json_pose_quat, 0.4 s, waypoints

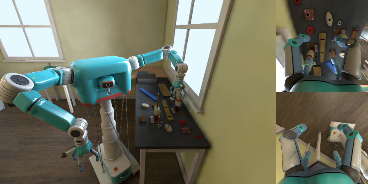R 427 -307 132, 0 -1 -100, -77 63 -1, 102, tips 0 -58 123, 58 0 123, 0 58 123, -58 0 123. L 436 414 290, 0 1 -100, 17 -99 -1, 83, tips 0 48 123, 48 0 123, 0 -48 123, -48 0 123. Base. Camera 938 -353 754, -71 54 -45, 60 80 1
{"right": {"position": [0.427, -0.307, 0.132], "rotation": [0.001, 0.428, -0.904, 0.007], "gripper": 0.102, "thumb": [0.000, -0.058, 0.123], "index": [0.058, 0.000, 0.123], "middle": [0.000, 0.058, 0.123], "ring": [-0.058, 0.000, 0.123]}, "left": {"position": [0.436, 0.414, 0.290], "rotation": [0.004, -0.996, -0.084, -0.001], "gripper": 0.083, "thumb": [0.000, 0.048, 0.123], "index": [0.048, 0.000, 0.123], "middle": [0.000, -0.048, 0.123], "ring": [-0.048, 0.000, 0.123]}, "base": [0.000, 0.000, 0.000]}

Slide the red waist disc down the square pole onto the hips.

{"right": {"gripper": 0.103, "middle": [0.000, 0.058, 0.124]}, "left": {"position": [0.441, 0.432, 0.254], "rotation": [0.002, -0.955, -0.297, -0.003], "gripper": 0.084, "thumb": [0.000, 0.049, 0.123], "middle": [0.000, -0.049, 0.123], "ring": [-0.049, 0.000, 0.123]}, "base": [0.001, 0.000, 0.003]}
